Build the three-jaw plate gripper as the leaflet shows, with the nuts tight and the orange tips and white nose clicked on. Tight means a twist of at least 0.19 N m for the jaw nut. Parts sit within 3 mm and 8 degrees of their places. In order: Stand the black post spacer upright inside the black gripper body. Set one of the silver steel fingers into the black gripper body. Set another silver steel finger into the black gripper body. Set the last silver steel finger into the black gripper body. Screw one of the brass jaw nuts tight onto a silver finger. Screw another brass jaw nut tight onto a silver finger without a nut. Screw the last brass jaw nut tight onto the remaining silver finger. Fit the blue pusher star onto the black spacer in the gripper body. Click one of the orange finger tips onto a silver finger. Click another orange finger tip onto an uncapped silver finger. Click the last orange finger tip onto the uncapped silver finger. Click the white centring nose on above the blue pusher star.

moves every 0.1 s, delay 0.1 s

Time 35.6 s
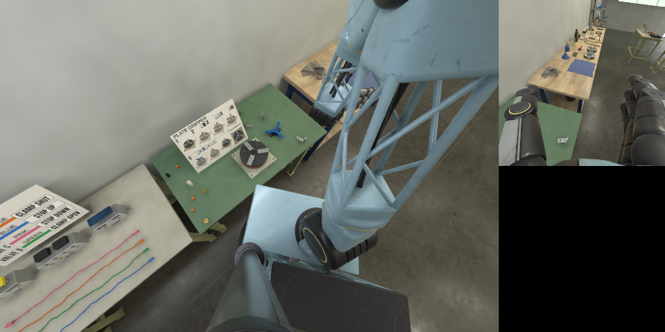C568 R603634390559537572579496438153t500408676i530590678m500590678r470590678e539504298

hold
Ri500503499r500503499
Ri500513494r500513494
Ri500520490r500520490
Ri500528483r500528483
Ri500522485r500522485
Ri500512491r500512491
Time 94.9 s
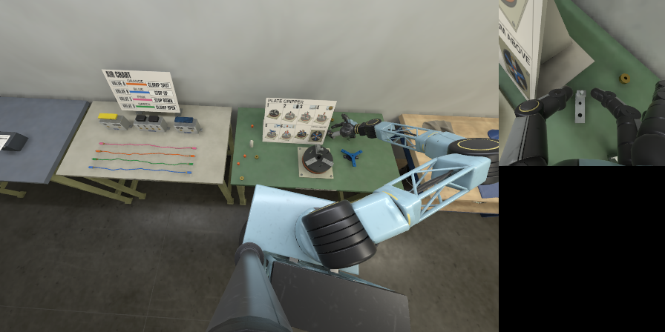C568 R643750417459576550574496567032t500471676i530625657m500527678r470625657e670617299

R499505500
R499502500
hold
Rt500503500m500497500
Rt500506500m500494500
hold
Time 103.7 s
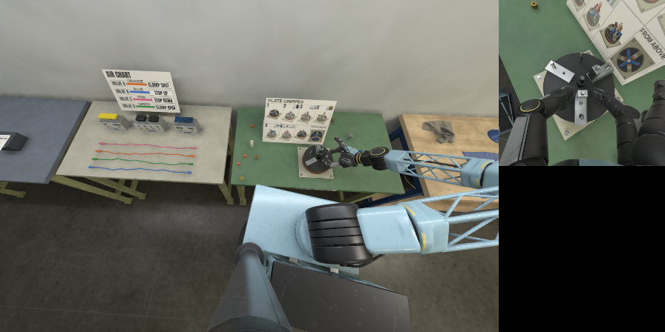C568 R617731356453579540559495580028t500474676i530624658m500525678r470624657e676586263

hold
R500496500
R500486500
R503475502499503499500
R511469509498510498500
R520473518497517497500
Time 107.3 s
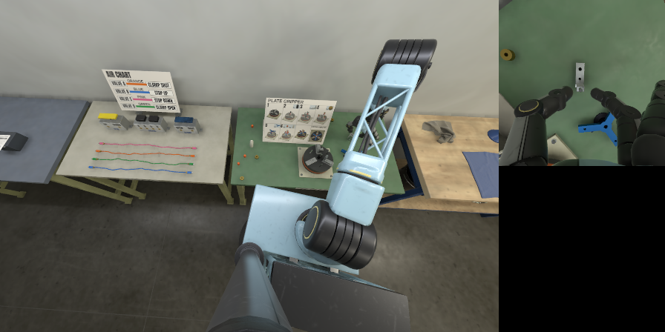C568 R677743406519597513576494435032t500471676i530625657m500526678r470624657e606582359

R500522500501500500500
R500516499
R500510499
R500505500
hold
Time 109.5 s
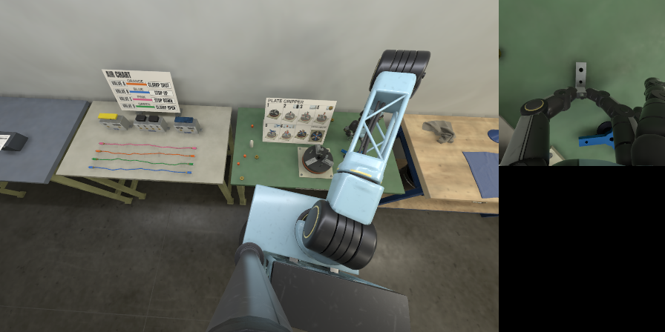C568 R677751406519597514576494435012t500481675i530612667m500515678r470611668e609590359

R498489499500499500500i500492505r500492505
R497478498500496500500i500492505r500492505
R492472494500491500500i500492504r500494503
R487471490500485500500
R483473488500482500500
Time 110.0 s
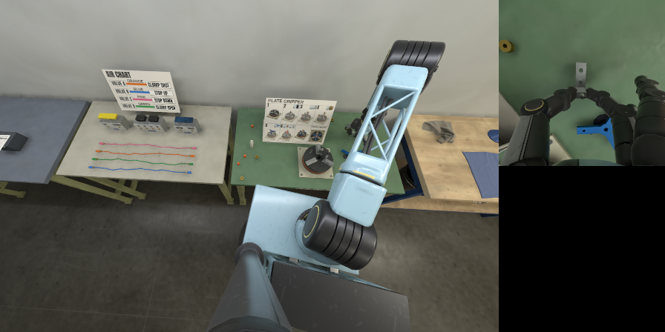C568 R674743404518597516582494442012t500481675i530599675m500515678r470599675e610582356

R483475488500481500500i500497501r500497501
R482477487500481501500
R482478487500480501500
R482479487500480501500
R482481488500481501500r500498501
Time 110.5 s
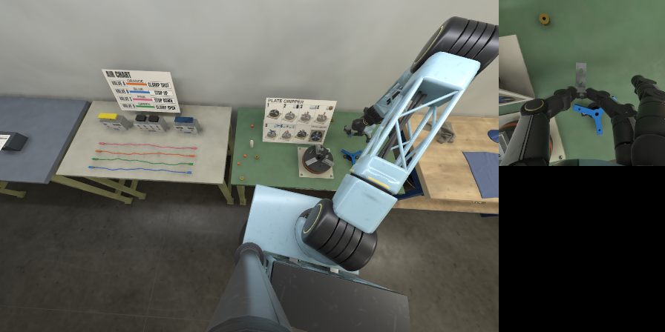C568 R665731398512597521596494474012t500481675i530595676m500515678r470596676e618564344

R482482488500481501500
R483483488500481501500
R483483487500481501500
R483484487500481501500
R482485488500480501500
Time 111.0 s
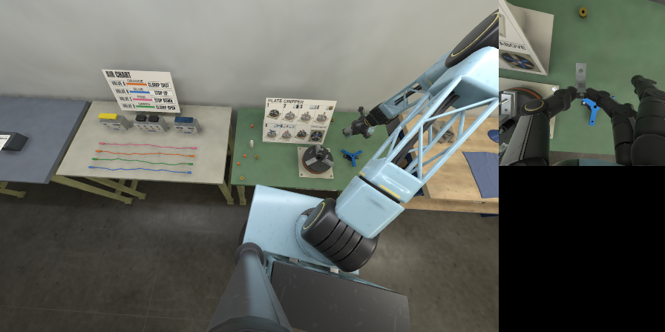C568 R655722392504597524599494508012t500481675i530595676m500515678r470595676e624553332

R482487488500480501500
R482488488500481501500
R482489488501481501500
R482489488500481501500
R483489488500481501500
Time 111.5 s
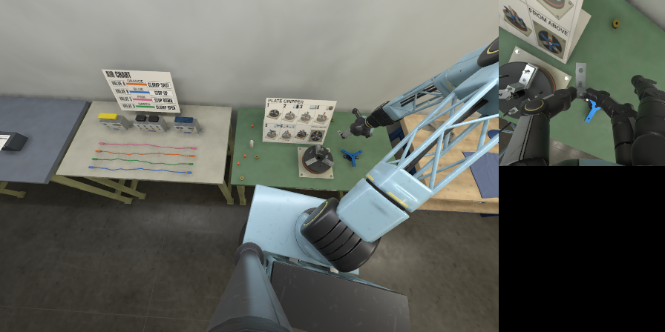C568 R646716386495597524591494542012t500481675i530595676m500515678r470595676e629547321

R483491488500481501500
R482493488500481501500
R482493488500481501500
R482494488500480501500
R482495488500480501500
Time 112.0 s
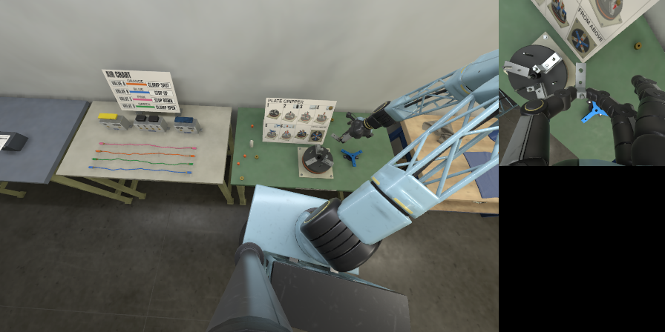C568 R636712380487597521571494570012t500481675i530595676m500515678r470595676e632543314

R483496488500481501500
R482497489500481501500
R481498488500481501500
R482499488500481501500
R482500488500481500500
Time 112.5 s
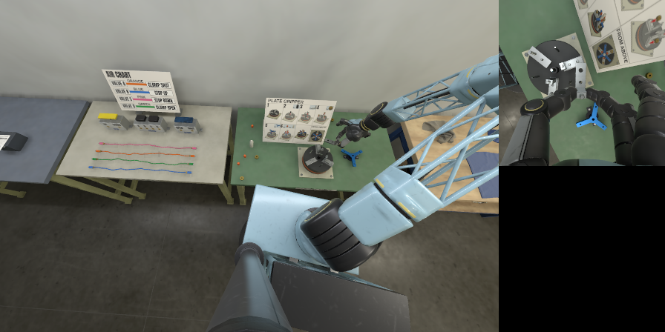C568 R627710373480597515542495591012t500481675i530595676m500515678r470595676e634542310

R482501489500481500500
R481502489500481501500
R482503489500480501500
R482503488500480501500
R482504488500481500500
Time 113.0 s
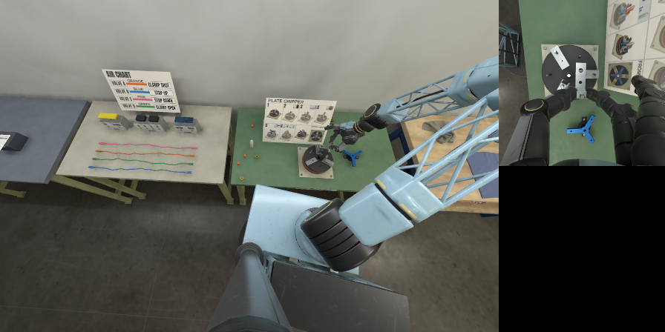C568 R617712368475597508508494600012t500481675i530595676m500515678r470595676e635542309

R481506488499481500500
R481507489499481501500
R482508490500481501500
R483509489500482501500
R484509489500484500500
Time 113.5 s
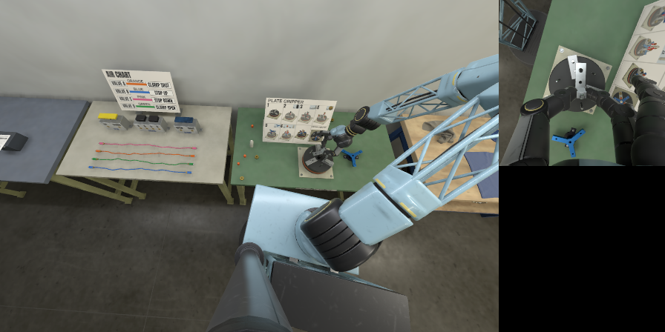C568 R608715362473596498474494596012t500481675i530595676m500515678r470595676e635545312

R487510492500487500500
R491510495500490500500
R495511497
R498510498
hold
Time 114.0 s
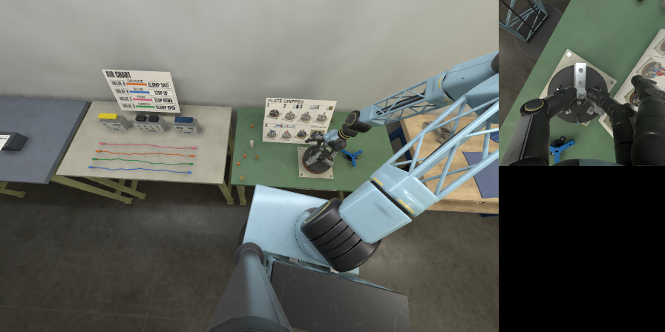C568 R603721358474596494457494590012t500481675i530595676m500515678r470595676e635549317

R500501500
hold
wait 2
R501500501500500499500
R503500501501500498500
R503501501
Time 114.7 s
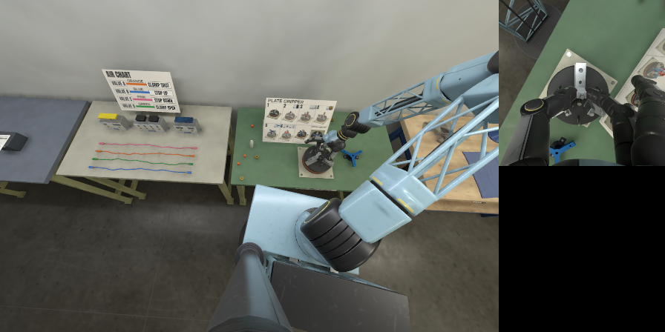C568 R603722358474596494458495590012t500481675i530595676m500515678r470595676e635550319

R502503499501500499500
R501504499
R500504500
R500503500
R500502500
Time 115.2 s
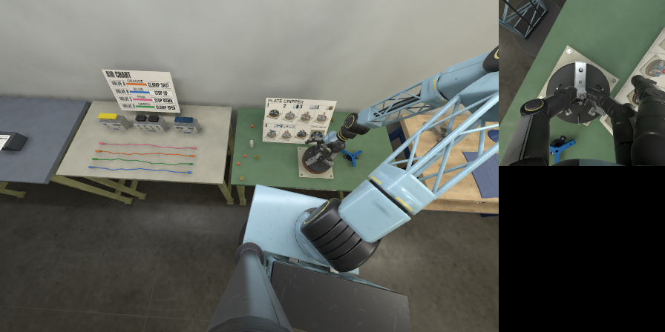C568 R604724358476597495457494590012t500481675i530595676m500515678r470595676e634550320

R500502500
R499503500
R499504499
R500505499
R500505499
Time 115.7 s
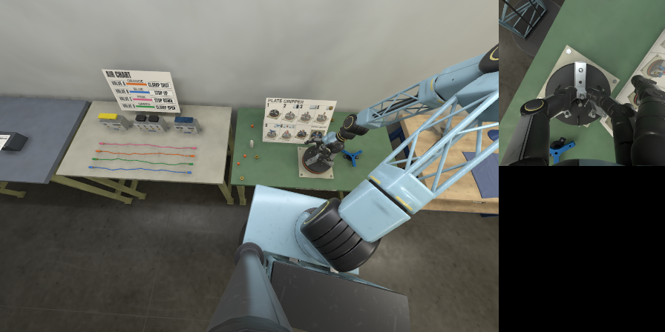C568 R604725358476597495457494590012t500481675i530595676m500515678r470595676e634552321

R500505500
R500505500
R500505500
R500505500
R500505500
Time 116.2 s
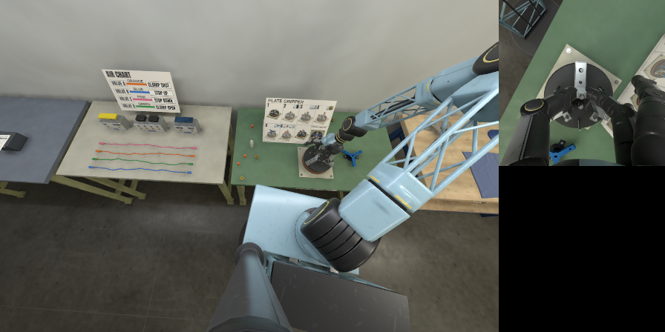C568 R604728358476597495457494590012t500481675i530595676m500515678r470595676e635554323

R500506500
R500505499
R500503499
R500499500
hold
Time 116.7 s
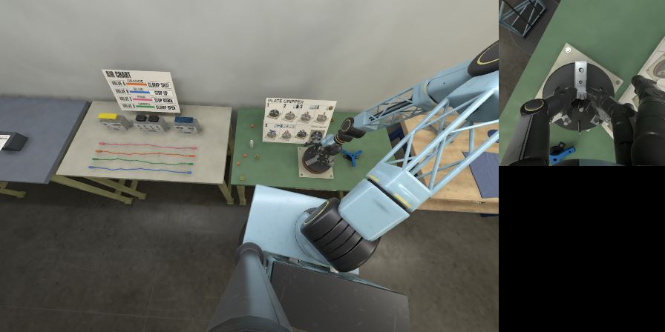C568 R604731358476597495457494590011t500481675i530595676m500515678r470595676e635556324

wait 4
R500500500t500514494m500478490
Rt500503499m500494498
Rt500499500m500501500
hold
Rt500499500
Rm500500499
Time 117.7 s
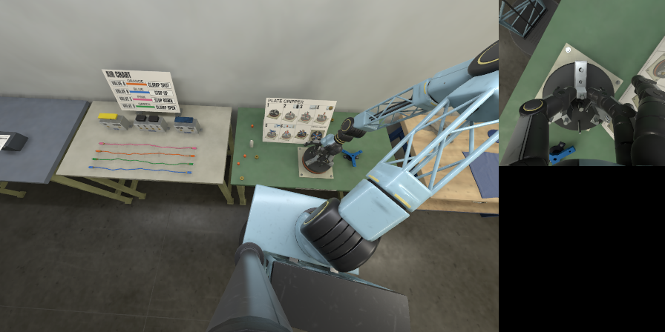C568 R604731358476597495457494590016t500478675i530595676m500518678r470595676e635556324

Rt500497500m500503500
Rt500494500i500512494m500507500r500512494
Rt500493500i500520489m500507500r500519489
Rt500496500i500520488m500504500r500523485
Rt500499500i500516489r500516489
Rt500501500i500511491r500512491
Ri500507494r500507494
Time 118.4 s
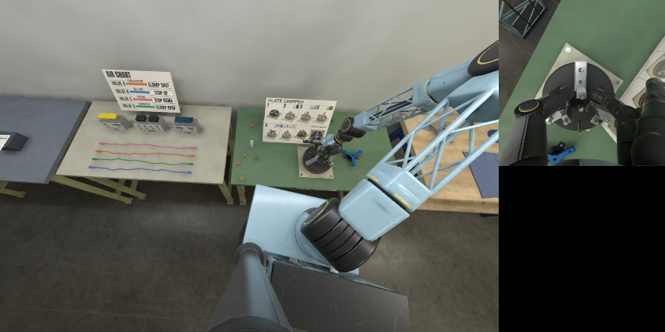C568 R604731358476597495457494590029t500472676i530617664m500524678r470617663e635556324

Ri500503497
Ri500505496r500503498
R500498499
R500490499
R497481500500501500500i500501499
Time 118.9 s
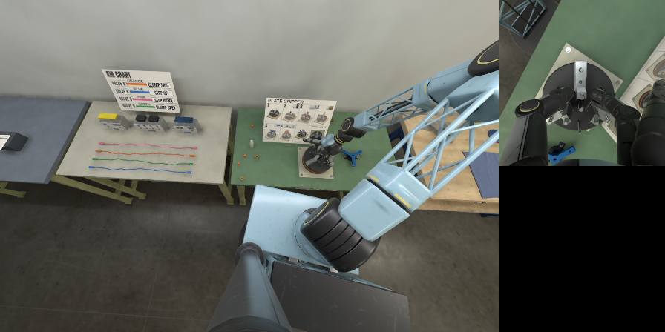C568 R604730358476597495457494590028t500473676i530624658m500524678r470625657e635556324

R491474501500505499500
R484472502500508499500
R479476503500509499500
R479482503500509499500
R482488502500508499500
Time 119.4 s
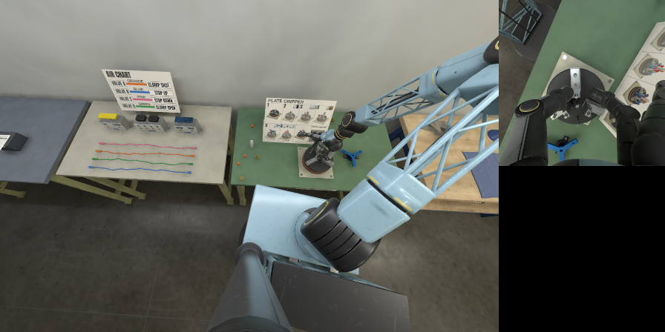C568 R598719359477597498466494594028t500473676i530625657m500524678r470625657e628544321

R486492502500507499500
R489495501500505500500
R494497501500503500500
R497498500
hold
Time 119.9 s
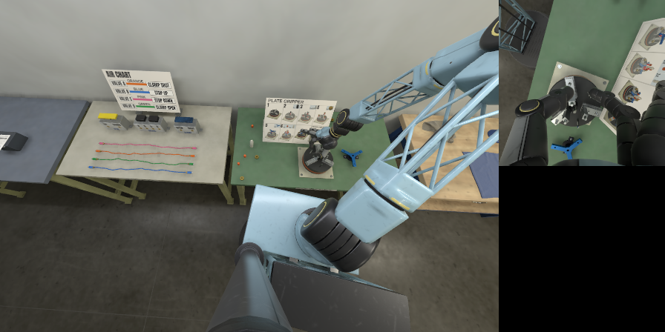C568 R592715360478598500477495597028t500473676i530625657m500524678r470625657e620539322

hold
hold
Rt500499501m500501501
Rt500488505m500513504
Rt500466507m500534506
